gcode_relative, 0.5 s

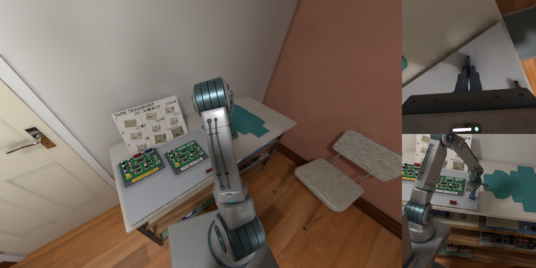R 501 -129 45, 0 1 -100, -98 18 0, 4. Base. Camera 3 128 727, 70 -20 -69, -27 -96 0

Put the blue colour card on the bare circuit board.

G91 G1 X19.4 Y24.9 Z44.0 A-0.2 B0.1 C4.3 S0.2
